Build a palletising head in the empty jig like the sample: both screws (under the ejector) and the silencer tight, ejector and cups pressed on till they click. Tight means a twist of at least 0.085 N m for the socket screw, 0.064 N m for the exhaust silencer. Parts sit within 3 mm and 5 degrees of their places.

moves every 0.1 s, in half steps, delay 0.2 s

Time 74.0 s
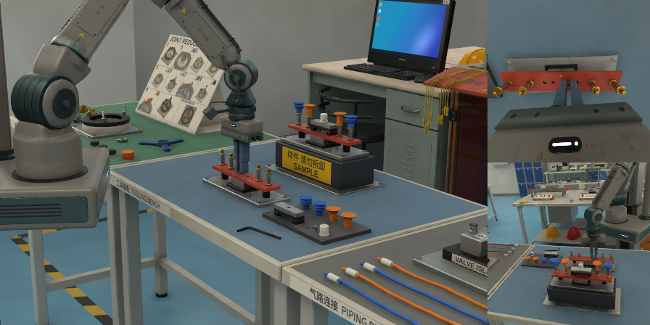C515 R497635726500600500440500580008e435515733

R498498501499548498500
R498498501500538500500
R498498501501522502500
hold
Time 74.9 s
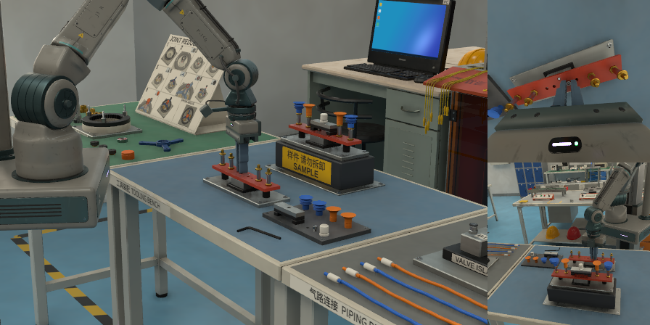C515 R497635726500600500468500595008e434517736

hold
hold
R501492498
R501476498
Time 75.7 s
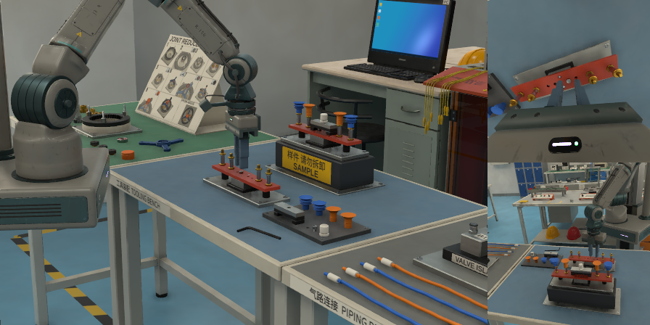C515 R498629724500600500463500593022e432513732

R553480392501400502500
R555494387501394502500
R553502386500394500500
R555508387500394500500
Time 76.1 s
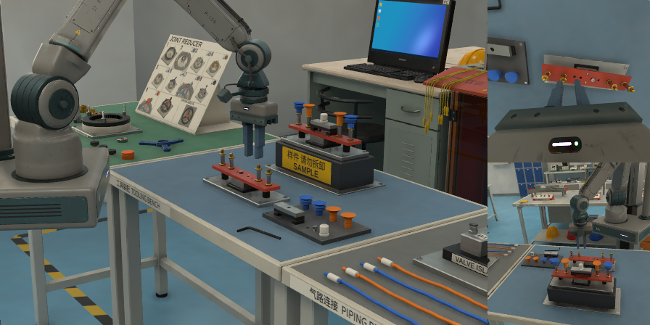C515 R507621705500600500417500556022e441509716

R555512387500394500500e559518426
R555514387501394502500
R554516389500394500500
R554520389500394500500
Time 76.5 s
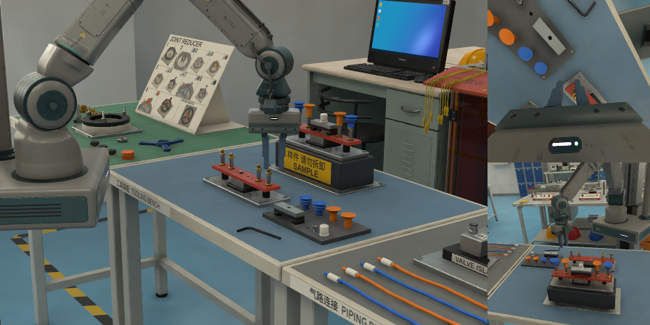C515 R519623683500600500401500486022e453512701

R552522390500396500500
R553524392500402500500
R546526404500426500500
R537530424500460500500
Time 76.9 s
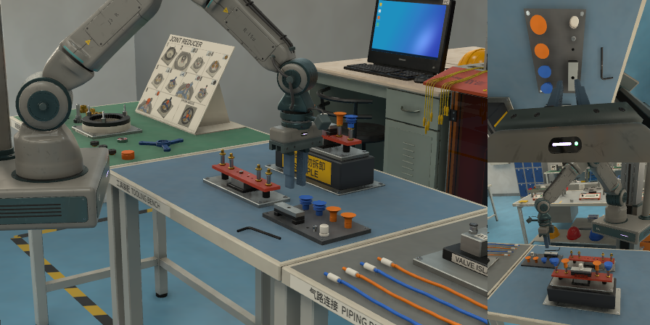C515 R529627661500600500435500424022e463519683

R524532455
R511530480
R501522496
R498512501
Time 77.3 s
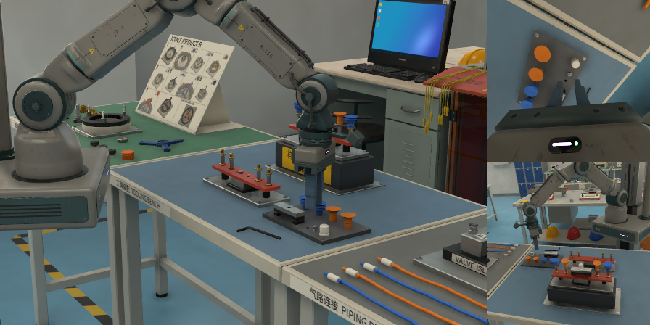C515 R536633647499600500456500410022e469527674

hold
hold
hold
hold
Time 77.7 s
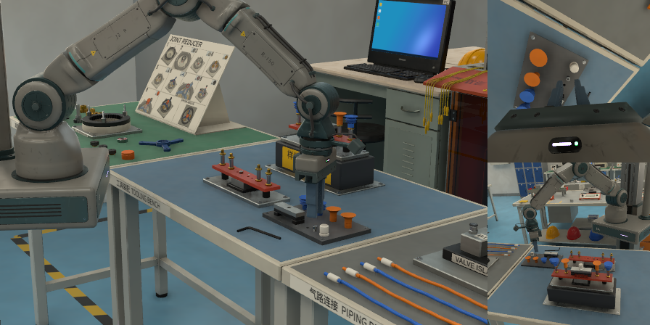C515 R536635647500600500456500410022e469527674

R500508500
R502518499
R500526500
R500528500
R498524501
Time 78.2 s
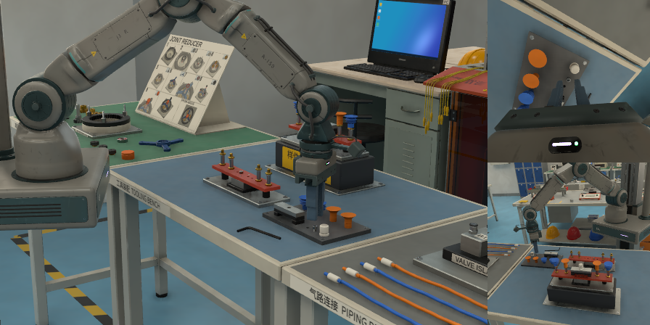C515 R536638647500600500456500410022e470529674

R500518500
hold
R500504500500500500478
hold
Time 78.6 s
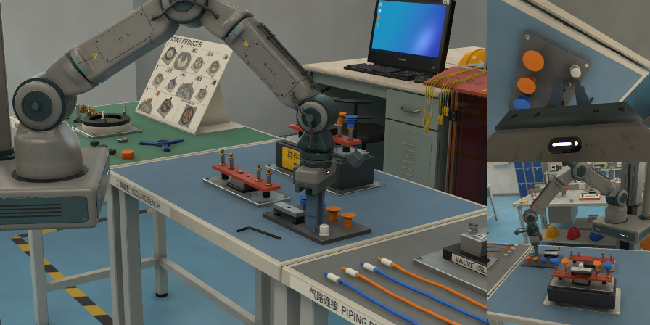C515 R536642647500600500456500410022e471531674

hold
hold
R500498500
R501486502
R499472502
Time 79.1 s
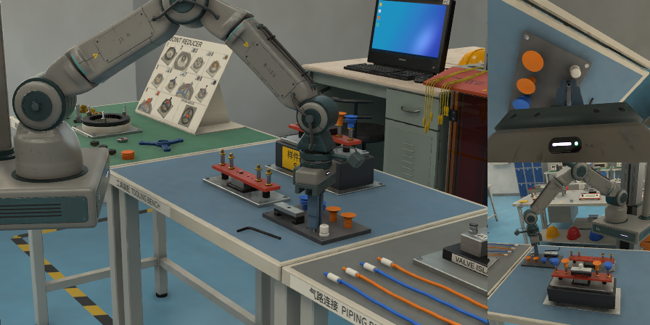C515 R536642647500600500456500410008e471531674

R492460509
R482454518500494500500
R462452541500462500500
R444452563500426500500
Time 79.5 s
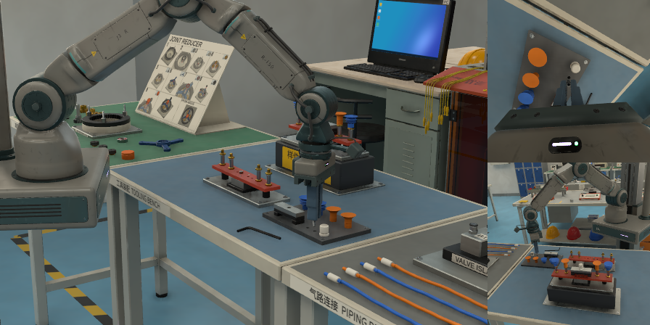C515 R535635649500600500457500410008e468526675

R435458581501400502500
R436462586501392502500
R442468591501390502500
R444470592502390501500
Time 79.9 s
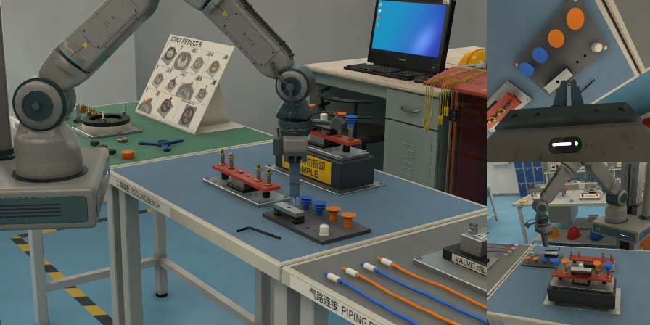C515 R523626663500600499516499401008e456513678

R448472595501390502500
R452474596501390502500
R456478603501388502500
R461482604501388502500e472482519
